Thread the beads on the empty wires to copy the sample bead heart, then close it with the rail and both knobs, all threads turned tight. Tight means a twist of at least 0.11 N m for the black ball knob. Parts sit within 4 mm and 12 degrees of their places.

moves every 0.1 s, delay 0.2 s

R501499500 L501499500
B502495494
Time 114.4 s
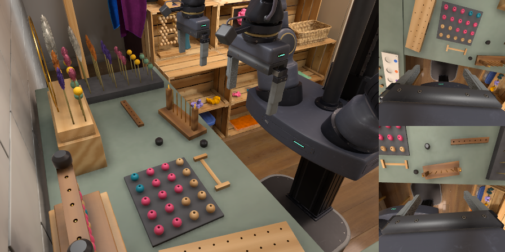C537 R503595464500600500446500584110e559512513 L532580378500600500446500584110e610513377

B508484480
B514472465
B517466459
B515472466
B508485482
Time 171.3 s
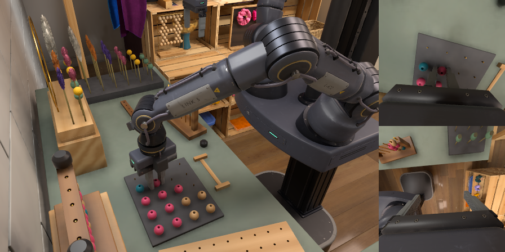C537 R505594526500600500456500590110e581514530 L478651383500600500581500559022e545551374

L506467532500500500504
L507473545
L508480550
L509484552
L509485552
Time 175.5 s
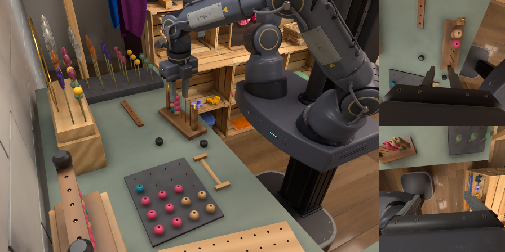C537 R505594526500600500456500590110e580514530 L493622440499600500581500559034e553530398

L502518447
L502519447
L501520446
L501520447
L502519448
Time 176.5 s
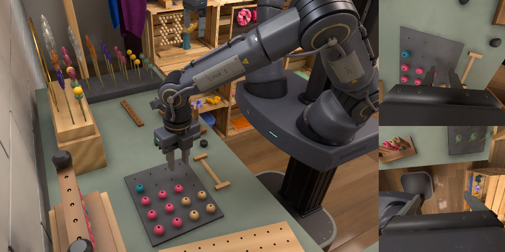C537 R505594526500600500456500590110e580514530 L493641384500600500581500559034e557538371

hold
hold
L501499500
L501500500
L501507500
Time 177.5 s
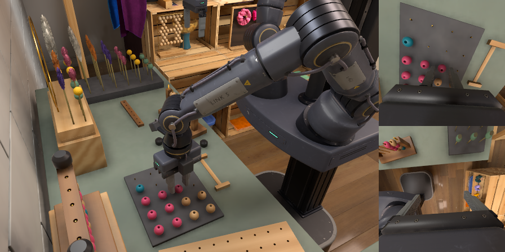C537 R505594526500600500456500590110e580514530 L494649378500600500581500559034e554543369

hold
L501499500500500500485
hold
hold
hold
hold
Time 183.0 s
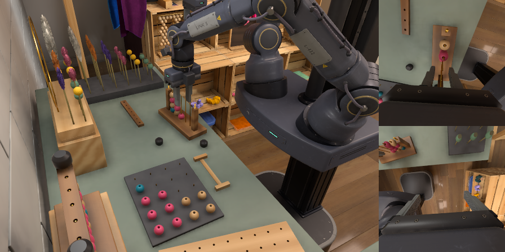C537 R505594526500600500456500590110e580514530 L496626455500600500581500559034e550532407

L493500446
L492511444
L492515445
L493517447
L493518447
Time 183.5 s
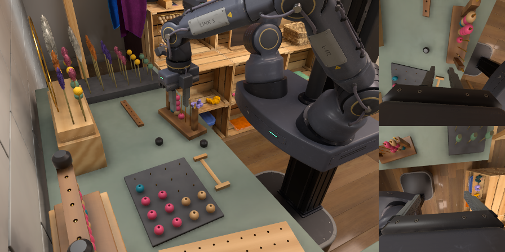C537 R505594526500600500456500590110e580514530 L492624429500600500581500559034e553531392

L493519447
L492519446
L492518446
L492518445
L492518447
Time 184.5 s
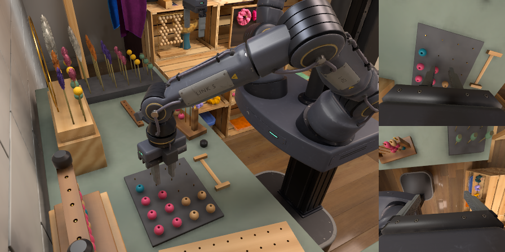C537 R505594526500600500456500590110e580514530 L484643376500600500581500559034e552545369

hold
hold
L501500500
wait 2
L500500500
hold
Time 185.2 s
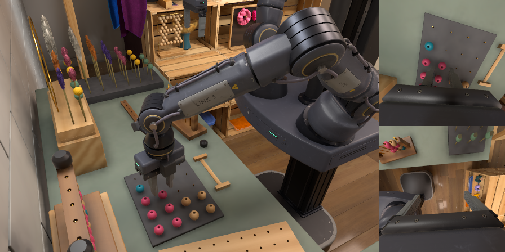C537 R505594526500600500456500590110e580514530 L483644372500600500581500559034e552546369

L501500501
hold
L501499500
L501503500
L501510500
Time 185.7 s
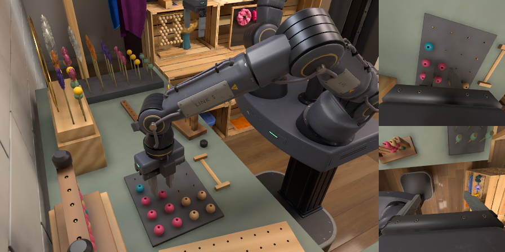C537 R505594526500600500456500590110e580514530 L483644373500600500581500559034e551546369

L501516500
L501517499
L501513500
L501506500
hold
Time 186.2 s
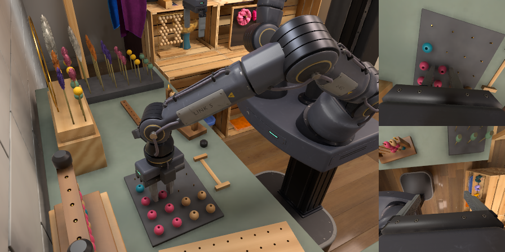C537 R505594526500600500456500590110e580514530 L483651373500600500581500559034e549549368

hold
L501499500500500500485
hold
hold
hold
hold
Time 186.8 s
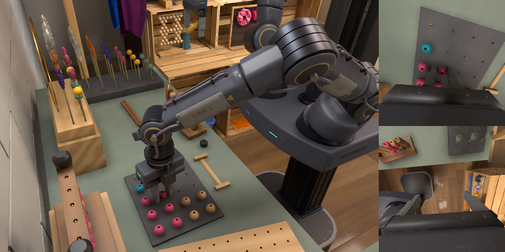C537 R505594526500600500456500590110e580514530 L483651373500600500581500559022e549550368

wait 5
L501499500
hold
hold
L501484500500500500493
L501469503
L503461519
L506467536
L507475548
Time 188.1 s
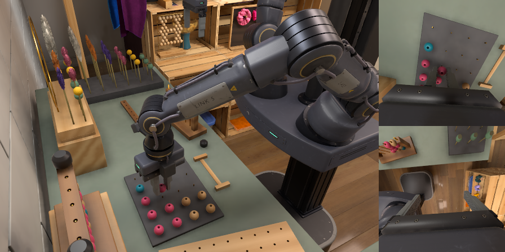C537 R505594526500600500456500590110e581514530 L484642375500600500581500559022e552544370

L508481553e501486519
L508485555
L508484556
L508485554
L508484555
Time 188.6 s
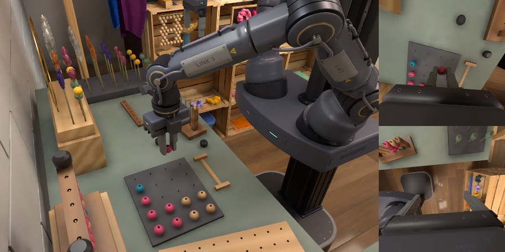C537 R505594526500600500456500590110e580514530 L487631402500600500581500559021e553536381

L508485556
L508485555
L508486555
L508486555
L508489556501500500500
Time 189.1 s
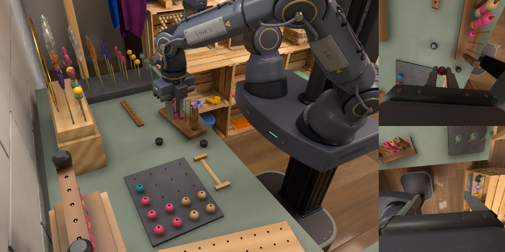C537 R505594526500600500456500590110e580514530 L490624431500600500581500559021e552532395

L507493554
L507497546
L506499536
L504499520
hold
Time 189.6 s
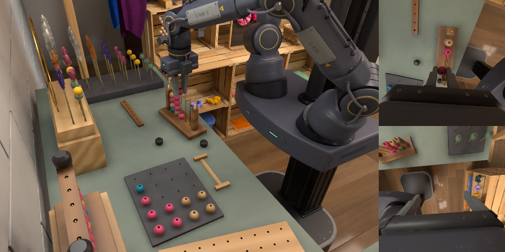C537 R505595526500600500456500590110e580514530 L493621456500600500581500559021e549532410

hold
hold
L501505499
L501512499
L502518498
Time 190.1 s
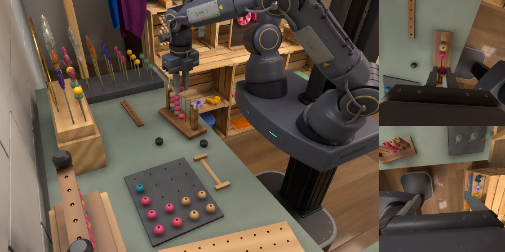C537 R505594526500600500456500590110e580514530 L494621458500600500581500559021e549533411

L502522498
L501530499
L501536500
L501534500
L502526499500500500513
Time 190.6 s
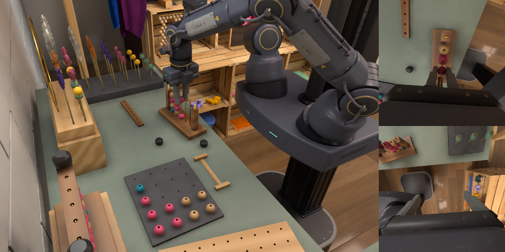C537 R505594526500600500456500590110e580514530 L494635458500600500581500559021e544538412

L501514499
hold
L501499500500500501500
hold
hold
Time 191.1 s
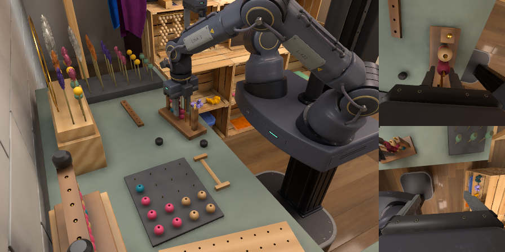C537 R505594526500600500456500590110e580514530 L494643458500600500581500559034e542541414

hold
L502483497
L504466495
L506451491
L506450486
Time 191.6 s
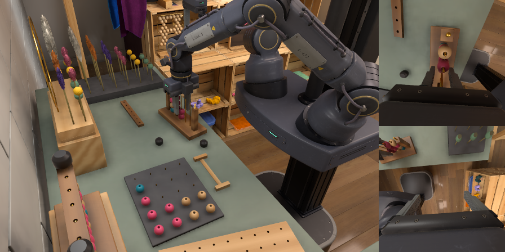C537 R505595526500600500456500590110e580514530 L494636457500600500581500559034e545537412

L499463470
L492480454
L487498444
L486508445
L486514444
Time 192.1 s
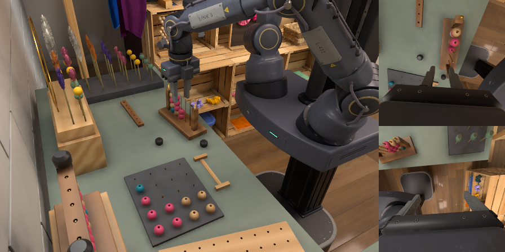C537 R505594526500600500456500590110e580514530 L492621440500600500581500559034e552531400

L486516444
L486517445
L487517446
L486517444
L486517444
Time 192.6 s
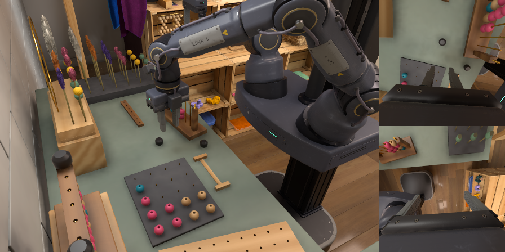C537 R505594526500600500456500590110e580514530 L485630411500600500581500559034e550536386

L486517445
L487517445
L486516446
L487516447
L489514454
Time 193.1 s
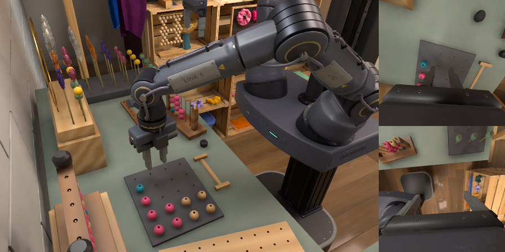C537 R505594526500600500456500590110e581514530 L477639383500600500581500559034e547546375

L492511465
L495506480
hold
hold
hold
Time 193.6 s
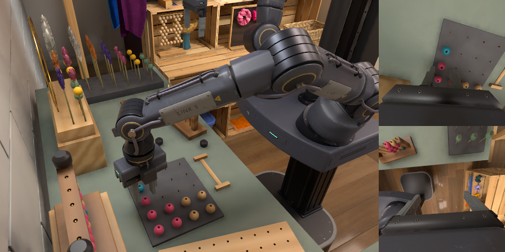C537 R505594526500600500456500590110e581514530 L473644367500600500581500559034e545554370

L501499500
L501500500
L501506500
L501514500
L501518500
L501516500
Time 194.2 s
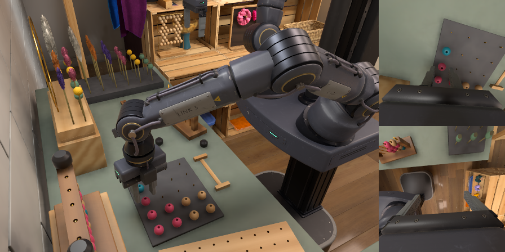C537 R505594526500600500456500590110e581514530 L473647368500600500581500559034e544556370

L501509500
hold
hold
L501499500500500500485
hold
hold
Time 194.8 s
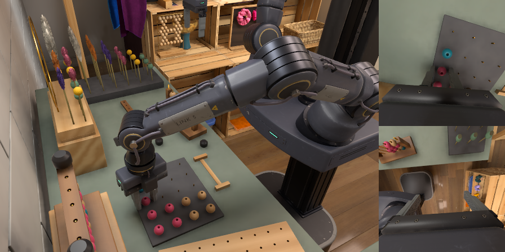C537 R505594526500600500456500590110e581514530 L473651368500600500581500559034e543558369

hold
hold
hold
L501485500500500500493
L501471502e508487500
L504463516e510479504
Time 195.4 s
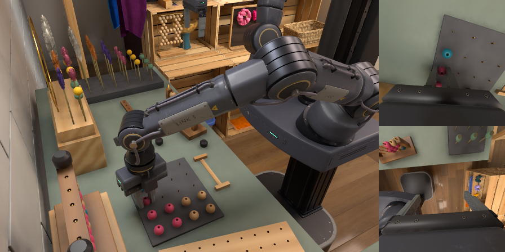C537 R505594526500600500456500590110e581514530 L473650368500600500581500559021e544557369

L509468532
L511475546
L513482550500500500500
L513487550
L513487552
